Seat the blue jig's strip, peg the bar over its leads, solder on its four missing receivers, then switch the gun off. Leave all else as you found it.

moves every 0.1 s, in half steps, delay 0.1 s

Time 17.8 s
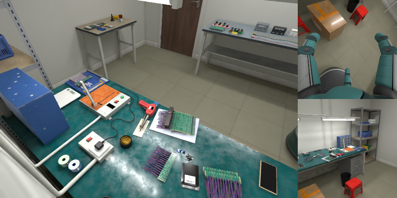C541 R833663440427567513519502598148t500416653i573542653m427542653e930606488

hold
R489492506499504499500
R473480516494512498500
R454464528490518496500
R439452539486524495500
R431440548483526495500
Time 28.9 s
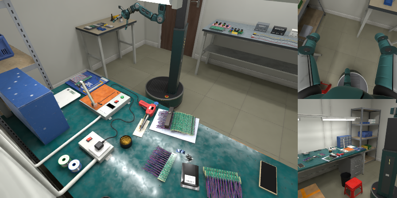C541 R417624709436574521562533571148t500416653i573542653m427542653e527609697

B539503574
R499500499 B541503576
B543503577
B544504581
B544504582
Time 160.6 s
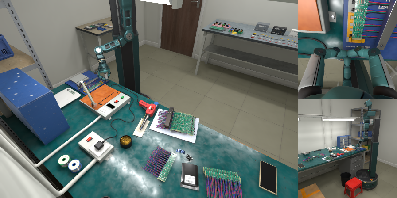C541 R406690534497600498449500586002t500491637i508504637m492505636e455609578

R494496495498428506500
R495496493499428507500
R495498493502428507500
R494498495503428508500
R496500496503430508500
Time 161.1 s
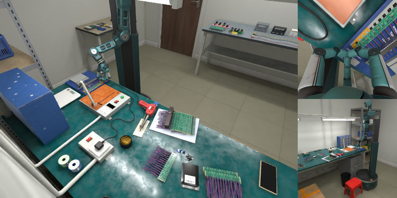C541 R404689532493600494406495534002t500491637i508504637m492505636e447609573

R497500495503430508500
R495498493503430508500
R494498495503428508500
R496500496505428507500
R495500493506430508500
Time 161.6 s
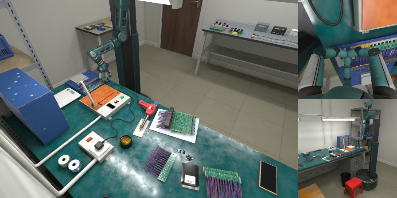C541 R403689531490599491406487468002t500491637i508504637m492505636e442608569

R495500493506430508500
R497500495506430508500
R497500495509428508500
R497500495509430508500
R494500495507430507500
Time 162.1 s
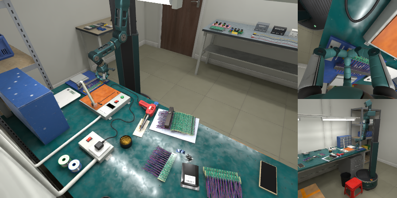C541 R402689530489599490448486416002t500491637i508504637m492505636e442608566

R496500496509430505500
R497500495509430505500
R497500495509430505500
R496500496510428504500
R496500496510428504500
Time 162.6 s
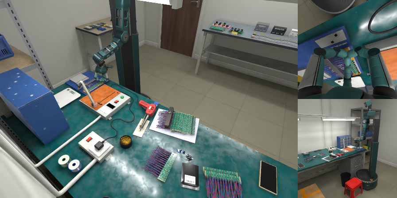C541 R400689528490599491512492401002t500491637i508504637m492505636e445608566

R497500495510430504500
R495500493510430501500
R494500495508430499500
R494500495508430499500
R497500495508428499500
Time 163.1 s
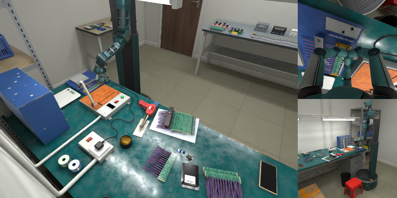C541 R399689527494600495571501430002t500491637i508504637m492505636e448609569

R497502495507428498500
R494502495508430497500
R494502495507430495500
R494502495505428494500
R494504495505428494500
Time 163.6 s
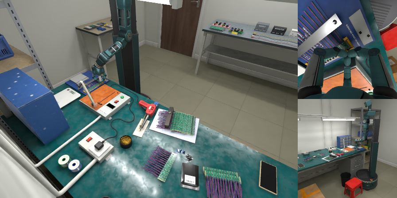C541 R398689525499600500599501490002t500491637i508504637m492505636e451609574

R494506492505432494500
R495510493502444494500
R496514496501460496500
R496510499501478499500
hold
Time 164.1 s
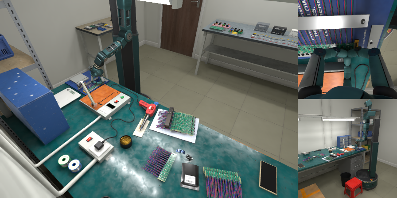C541 R396692524503600504592496540002t500491637i508504637m492505636e451609575

hold
hold
R501504501
R503506500
R503504500
R500504500
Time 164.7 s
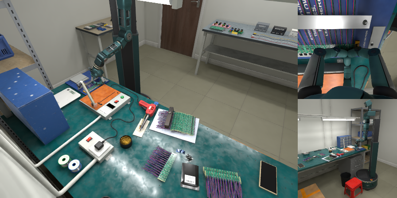C541 R397693524503600504591496541002t500491637i508504637m492505636e451609575

hold
hold
hold
hold
hold
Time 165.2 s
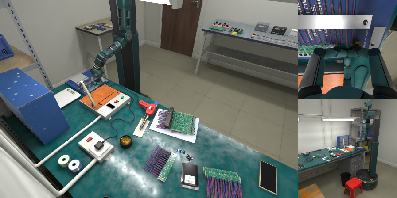C541 R397693524503600504591496541002t500491637i508504637m491505636e451609575

hold
hold
hold
Rt500501499i499499499m501500500
Rt500501500i499500500
R500500500t500499500i501501500m499501500
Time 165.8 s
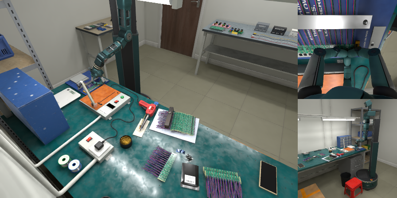C541 R397693524503600504591496541002t500491637i508504637m491505636e451609575

Rt500498500i502501500m498501500
hold
Rm500500499
Rm501500500
hold
R499500499
hold
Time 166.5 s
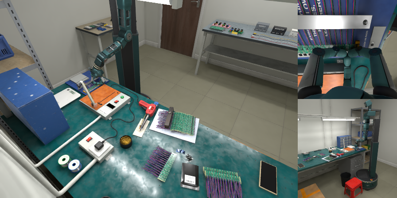C541 R397693524503600504591496541005t500489637i509505637m490505636e451609575

hold
hold
Rt500503500i497498500m502499500
Rt500505500i495497500m504497500
Rt500505500
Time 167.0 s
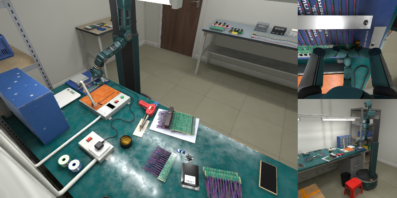C541 R396693524503600504591496541002t500491637i508505637m491505637e451609575

Rt500501499i498499499m501499499
Ri498499497m502499497
hold
hold
hold
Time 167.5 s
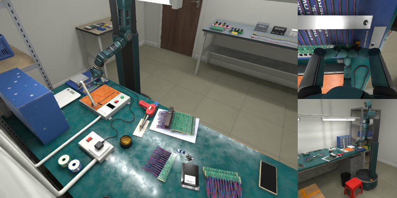C541 R396693524503600504591496541002t500491637i508505637m492505637e451609575

Ri498499499m502499499
Ri499500500m501500500
Rt500499500i501500500m499500500
Rt500498500i501501500m499501500
Rt500497500i502501500m498501500
Rt500495500i505503500m496502500
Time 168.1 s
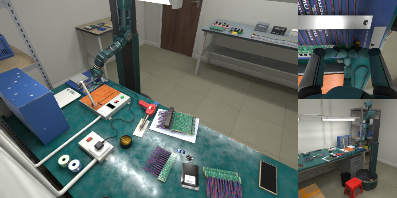C541 R396693524503600504591496541003t500490637i508505637m491505637e451609575

hold
hold
hold
R500496500
R500492500
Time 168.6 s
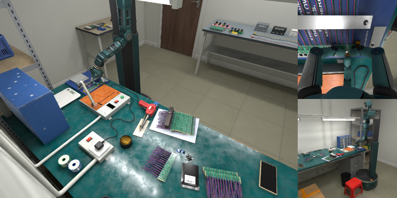C541 R396693524503600504591496541012t500485637i513507637m488507637e451609575

R500486500
R500480500
R501478501
R500478500
R500486500i499500500
